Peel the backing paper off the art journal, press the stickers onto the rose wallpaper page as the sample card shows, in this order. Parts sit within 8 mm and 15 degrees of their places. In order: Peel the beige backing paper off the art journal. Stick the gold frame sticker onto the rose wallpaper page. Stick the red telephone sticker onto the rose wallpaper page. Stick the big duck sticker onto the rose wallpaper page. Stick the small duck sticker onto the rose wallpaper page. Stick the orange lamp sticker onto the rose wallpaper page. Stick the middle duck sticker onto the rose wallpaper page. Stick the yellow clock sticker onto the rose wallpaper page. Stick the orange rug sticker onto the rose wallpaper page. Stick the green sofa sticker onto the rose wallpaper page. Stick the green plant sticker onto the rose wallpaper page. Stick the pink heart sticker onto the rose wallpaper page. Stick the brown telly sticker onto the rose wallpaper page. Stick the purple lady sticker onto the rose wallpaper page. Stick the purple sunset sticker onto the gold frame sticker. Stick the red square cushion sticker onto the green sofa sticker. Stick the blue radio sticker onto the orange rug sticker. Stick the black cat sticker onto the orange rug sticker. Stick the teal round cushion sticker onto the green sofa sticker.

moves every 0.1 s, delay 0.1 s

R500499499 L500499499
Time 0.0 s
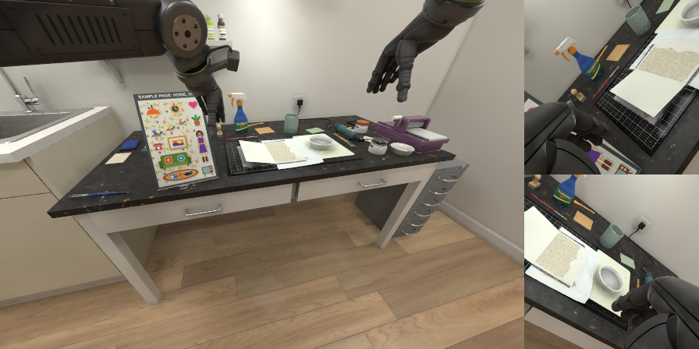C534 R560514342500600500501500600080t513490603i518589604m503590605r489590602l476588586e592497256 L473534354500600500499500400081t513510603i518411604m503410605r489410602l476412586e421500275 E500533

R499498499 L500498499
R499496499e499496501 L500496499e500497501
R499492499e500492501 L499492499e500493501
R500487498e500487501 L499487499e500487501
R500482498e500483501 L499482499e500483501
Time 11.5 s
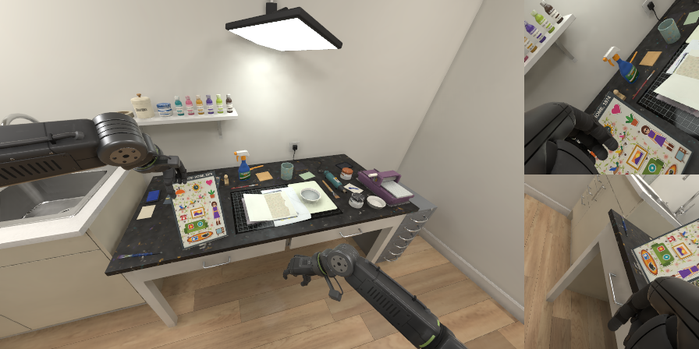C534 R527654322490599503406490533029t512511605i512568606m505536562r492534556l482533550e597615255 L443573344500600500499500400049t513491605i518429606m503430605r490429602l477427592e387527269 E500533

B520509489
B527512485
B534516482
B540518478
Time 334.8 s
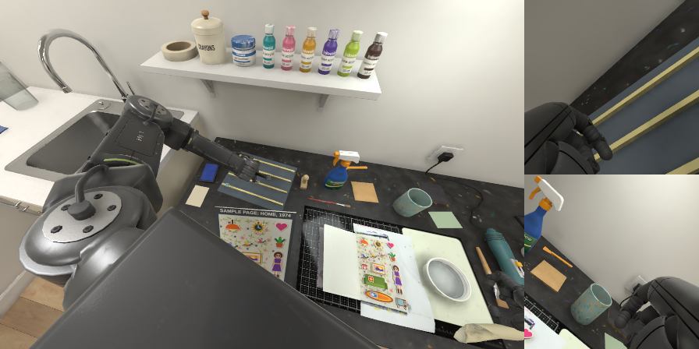C555 R623616251508596529524470592022t514515590i514563592m506537562r492534555l482533550e585582149 L493659361500600500483500401012t514478590i515444591m505464562r492467555l482467550e431566334 E531554

L500512499501500499500
L501521499
L501527499
L500528499
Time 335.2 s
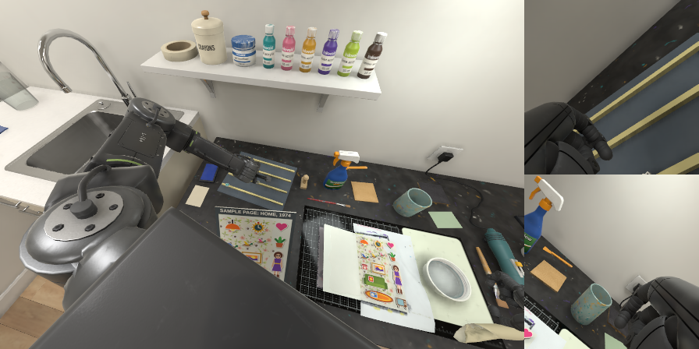C555 R623616251508595529524470592022t514515590i514563592m506537562r492534555l482533550e585582149 L493663361500600500483500401012t514478590i515444591m505464562r492467555l482467550e433569333 E531554

L500526499
L500520499
L499514500
hold
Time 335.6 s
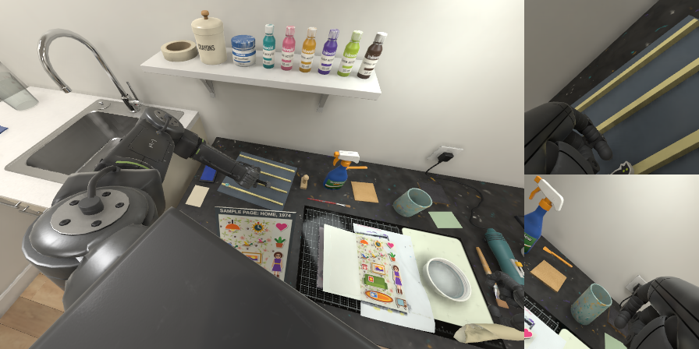C555 R623616251508596529524470592022t514515590i514563592m506537562r492534555l482533550e585582149 L494671360500600500483501401012t514478590i515444591m505464562r492467555l482467550e436574333 E531554

L499503500
hold
Lt500497500i500503500
Lt500495500i500505500
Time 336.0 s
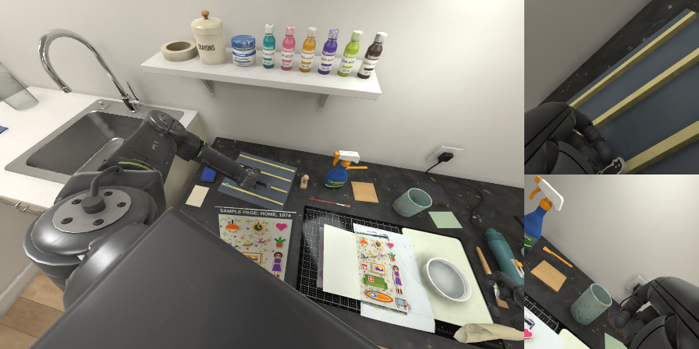C555 R623616251508595529524470592022t514515590i514563592m506537562r492534555l482533550e585582149 L494672361500600501483501401011t514478590i515444591m505464562r492467555l482467550e436575333 E531554

hold
Li501505500
Lt500503500i501505500
Li501505500
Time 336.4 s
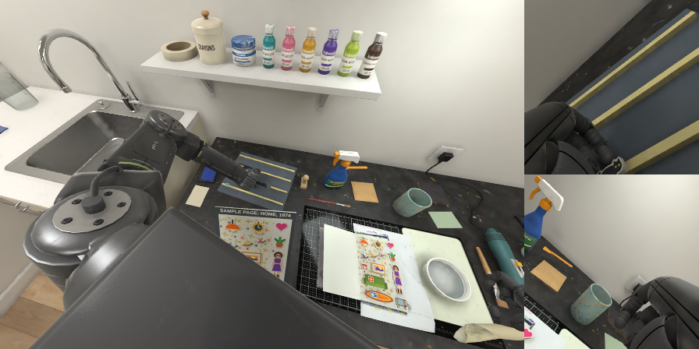C555 R623616251508595529524470592022t514515590i514563592m506537562r492534555l482533550e585582149 L494672361500600501483501401005t514475591i515450592m505464562r492467555l482467550e436575333 E531554

Lt500501500i500501500
L500500499t500497499i500502498m500500499l501500499
Lt501494498i501504497m500500497r500500498l501500498e504498502
Lt501493497i501506496
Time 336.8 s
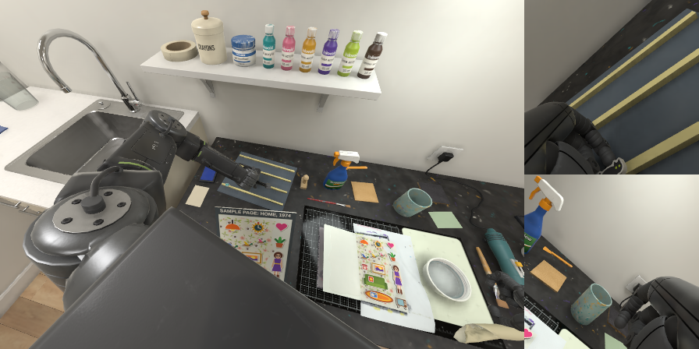C555 R623616251508596529524470592022t514515590i514563592m506537562r492534555l482533550e585582148 L494673361500600501483501401004t514474590i515451591m505464561r492467555l482467549e437575333 E531554

Lm500500497r500500497l501500498
Li501506497m500500497l500500498
Lt500494498r500500498
Lm500500497r500500498l500500498
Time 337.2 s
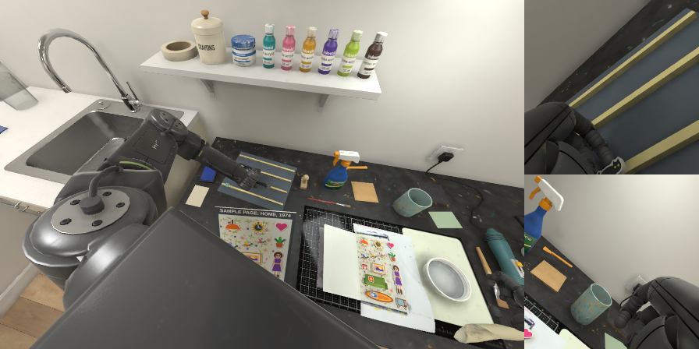C555 R623616251508596529524470592022t514515590i514563592m506537562r492534555l482533550e585582148 L494672361500600501483501401003t514473590i516452591m505464557r492467552l482467547e437574333 E531554

Lr500500498
hold
L499498499m500500498r500500498l500499498
L499493499
L499486499
L500474499t501494498m500499499r500499499l500499499
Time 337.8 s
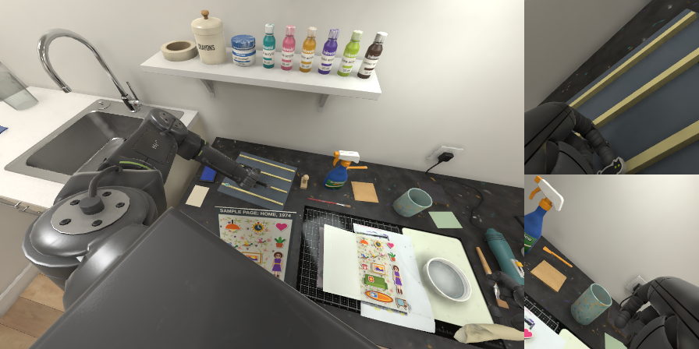C555 R623616251508596529524470592022t514515590i514563592m506537562r492534555l482533550e585582148 L494671361500600501483501401003t514473590i516452591m505463554r492467549l482466544e436573333 E531554

L504463499500499500500
L518458498500494500500
L534459497500488500500e521484510
L552466496499483500500r500499499
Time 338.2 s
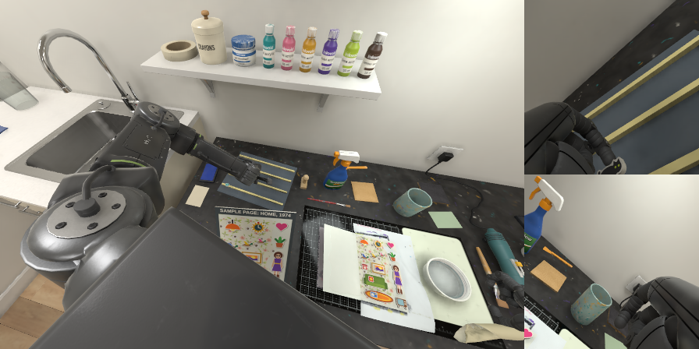C555 R623616251508595529524470592022t514515590i514563592m506537562r492534555l482533550e585582149 L497661360501600501486501401003t514473590i516452591m505463553r492466548l482465543e436568335 E531554

L563473496499479500500
L567480495499477500500e569506507
L566483494500477500500e577498504
L558486494500479500500m500500499r499499499l500500499e575492500
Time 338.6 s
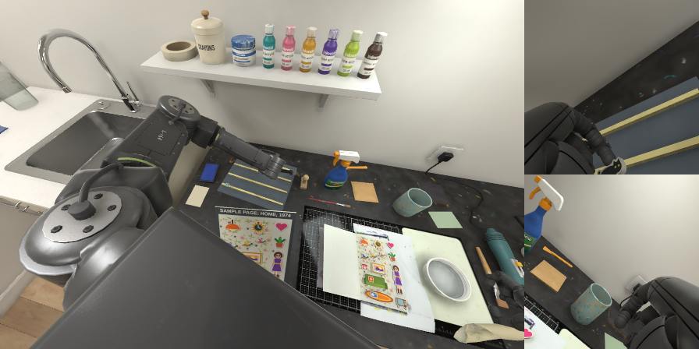C555 R623616251508596529524470592022t514515590i514563592m506537562r492534555l482533550e585582149 L513653360501600500506500400003t514473590i516452591m505463553r492465547l482465543e450568337 E531554

L549487495500482500500e568486497
L536490497500486500500e552487495
L525493498501490500500e538490494
L514495499
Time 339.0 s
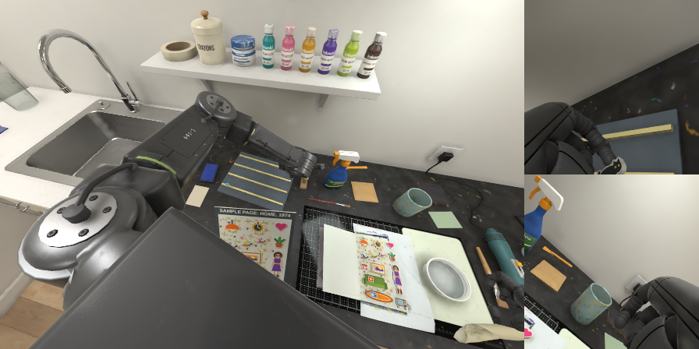C555 R623616251508596529524470592022t514515590i514563592m506537562r492534555l482533550e584582149 L531649358500600500528500404003t514473590i516452591m505463552r491464547l481465543e474564336 E531554

hold
hold
hold
hold
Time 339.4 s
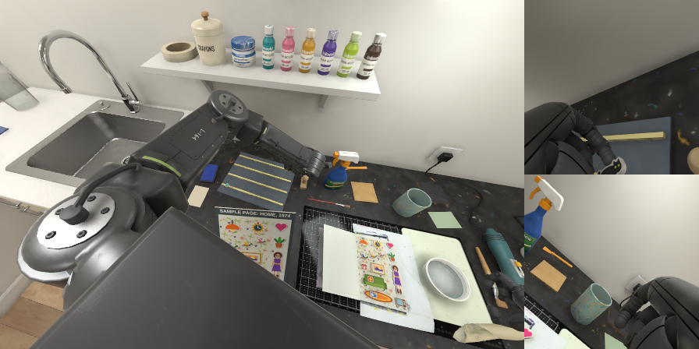C555 R623617251508595529524470592022t514515590i514563592m506537562r492534555l482533550e584582149 L533649358500600501531500405003t514473590i516452591m505463552r491464547l481465542e477564336 E531554

hold
hold
L498500500
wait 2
B499498499
B494492495
B487484488
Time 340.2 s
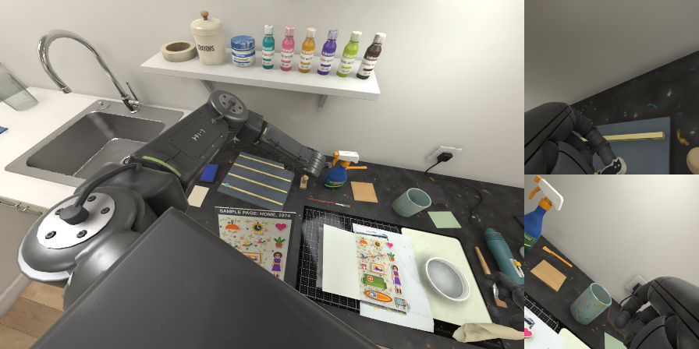C555 R623616250508596528524471592022t514515590i514563592m506537562r492534555l482533550e585582147 L534649357501600500531500405003t514473590i516452591m505463552r491464547l481465542e477564334 E531554

L500497497 B481476482
B475468477
B469461472
B465456468
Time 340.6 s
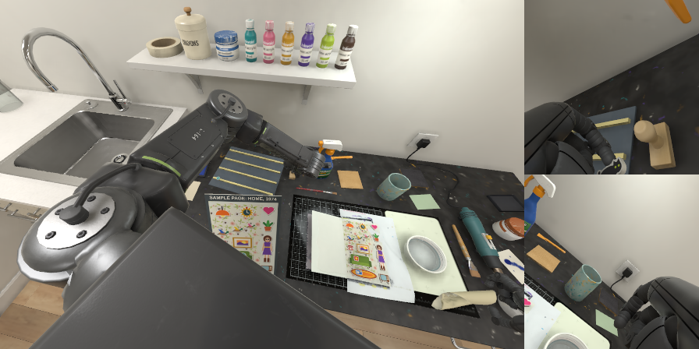C555 R623616250508596529524470592022t514515590i514563592m506537562r492534555l482533550e584582147 L533649357501600501531500405003t514473590i516452591m505463552r491464547l481465542e476564335 E531554

B462452465
B459449463
B458448461
Lt502494497i500506498 B458448461
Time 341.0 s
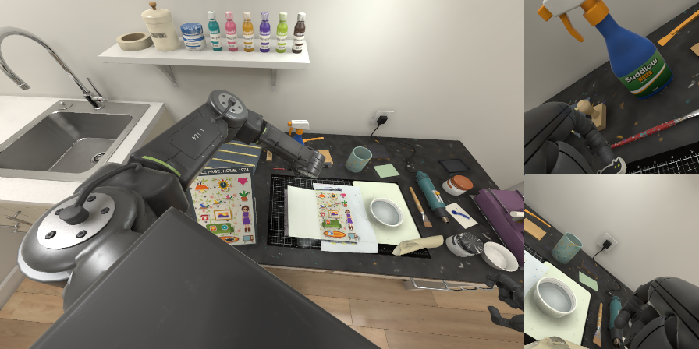C555 R623617250507595529524470592022t514515590i514563592m506537562r492534555l482533550e584582148 L533649358500600501531501405003t514473590i516452591m505463552r491464547l481465542e476564336 E531554

B459449462
B461451465
B464455468
B469461471
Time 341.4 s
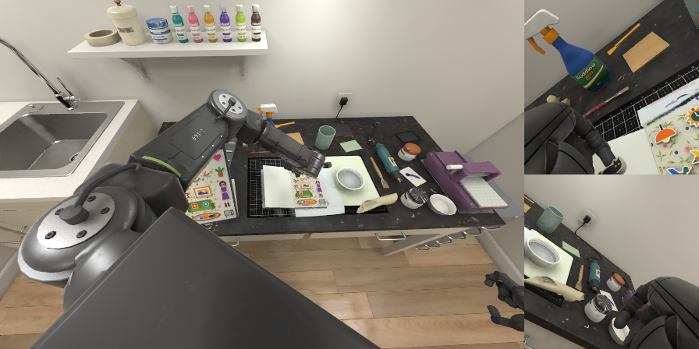C555 R623617251507595529524470592022t514515590i514563592m506537562r492534555l482533550e583582153 L533649358500600501531501405003t516473590i515452592m505463552r491464547l481465542e473564339 E531554

B474468476
B480475481
B486482487
B493491494
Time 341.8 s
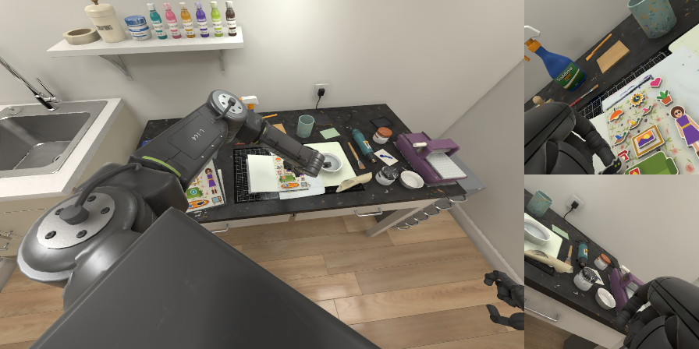C555 R622617251507595529524470592022t514515590i514563592m506537562r492534555l482533550e584583150 L533649359500600501531501405003t516473590i515452592m505463552r491464547l481465542e476564337 E531554

hold
hold
Lt500495498i501507496
hold
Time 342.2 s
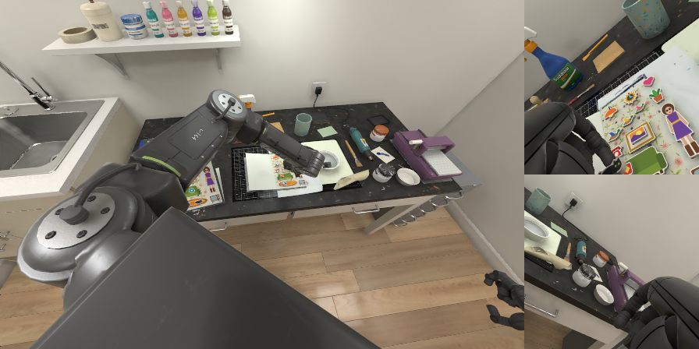C555 R623617251508596529524470592022t514515590i514563592m506537562r492534555l482533550e585582148 L533649358500600501531500405003t516473590i515452592m505463552r491464547l481465542e476564335 E531554

hold
hold
hold
hold
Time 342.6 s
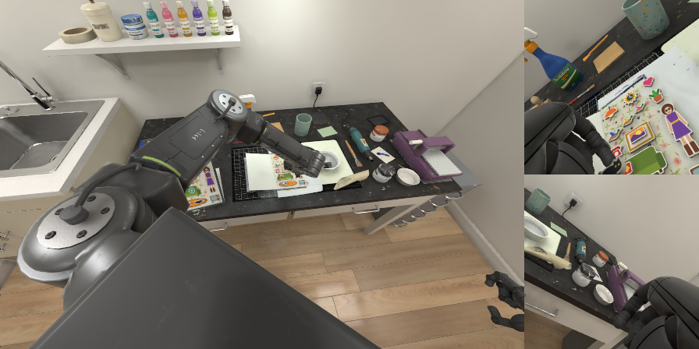C555 R623617251507595529524470592022t514515590i514563592m506537562r492534555l482533550e584582149 L533649358500600501531501405003t515473590i515452592m505463552r491464547l481465542e476564336 E531554

L499504500
L499510500e505502498
L500519500500501500500e508508496
L500528501e511515493
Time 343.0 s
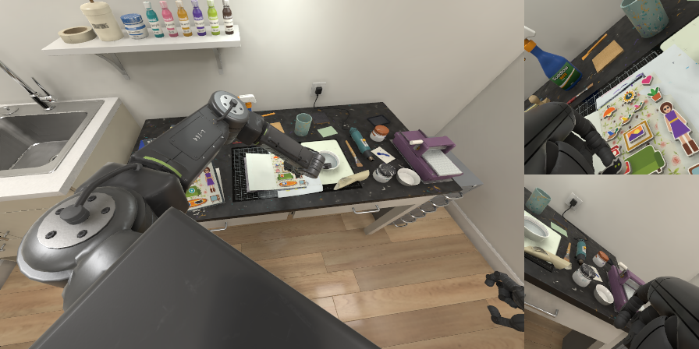C555 R623616250508595529524470592022t514515590i514563592m506537562r492534555l482533550e584582149 L533651358500600501531501405003t515473590i515452592m505463552r491464547l481465542e478565335 E531554

L500534502e511521491
L499536502500502500500
L499534502
L499530501
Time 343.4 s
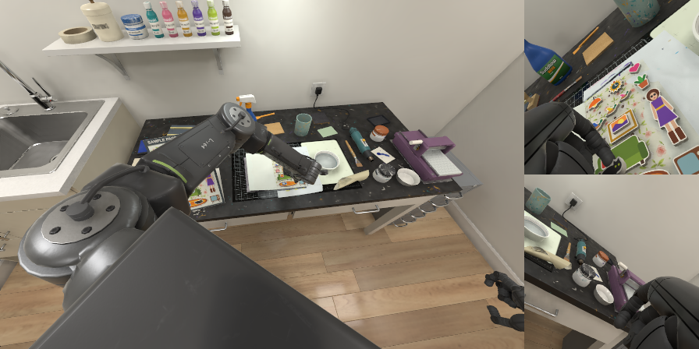C555 R623617251507595529524470592022t514515590i514563592m506537562r492534555l482533550e584582149 L534661359500600500530500405003t515473590i515452592m505463552r491464547l481465542e480570333 E531554

L500525501500501500500
L500521500
L499515500
L499511500t500496499i501505497
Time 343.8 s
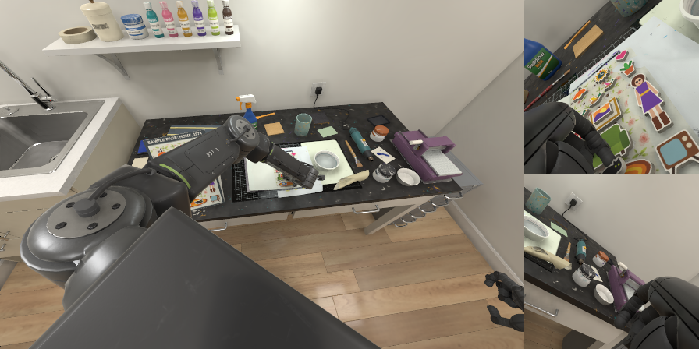C555 R623617251507595529524470592022t514515590i514563592m506537562r492534555l482533550e584582149 L534670359500600500529500404003t515473590i515452592m505463552r491464547l481465542e483578330 E531554

Lt500499500i500502499
Lt500501500i500499500
hold
Lt500502500i500498500
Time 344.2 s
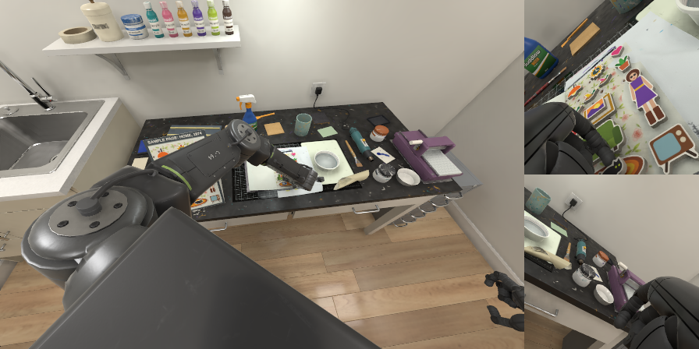C555 R623617251507595529524470592022t514515590i514563592m506537562r492534555l482533550e584582149 L534672359500600500529500404005t515474590i515450592m505463552r491464547l481465542e483579329 E531554

Lt500503500i500498500
Lt500504500i500496500
Lt500502500i499495500m500500502r500500501l500500501
Lt499499500m500501505r500501503l500501503
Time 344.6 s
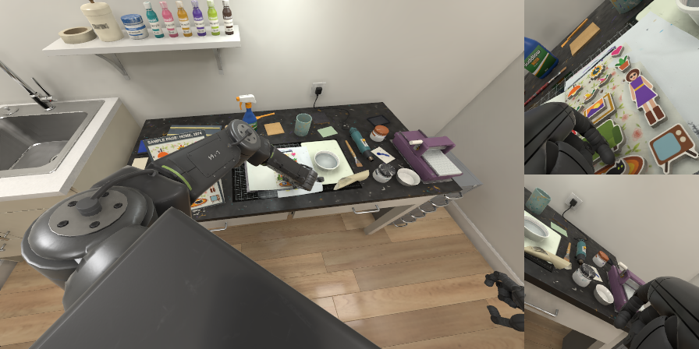C555 R623617251507595529524470592022t514515590i514563592m506537562r492534555l482533550e584582149 L534672359500600500529500404010t515478590i515447592m505463552r491464547l481465542e483579329 E531554

Lr500502507l501502505
Lm500500505l500501503
L499496500m500500505r500500503l500500501
L499493500t500498501i500503500m500500505r500500503l501500503
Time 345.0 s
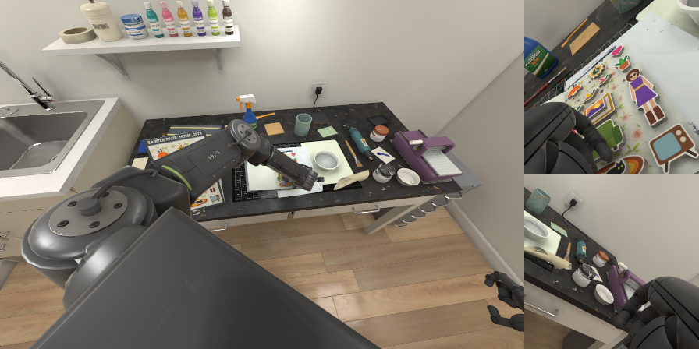C555 R623617251507595529524470592022t514515590i514563592m506537562r492534555l482533550e584582149 L534672359500600500529500404010t514477590i514444592m505463558r491466553l481467547e483579329 E531554

L499492500t500496501i500505500
L499493499t500496500i500505500
L499495499t500497500i501505500l500500501
Li501505500
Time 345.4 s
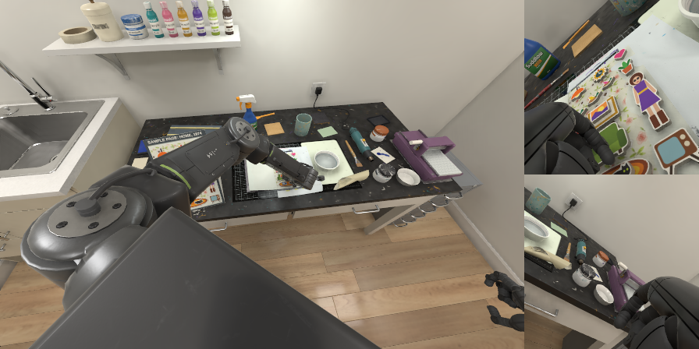C555 R623617251507595529524470592022t514515590i514563592m506537562r492534555l482533550e584582149 L534670359500600500529500404004t514473591i515449592m505464562r491466555l482467550e482578330 E531554

L499499500t500498500i501505500
L499501500i500505500
L499503500t500497500i500505499
L499505499t500496500
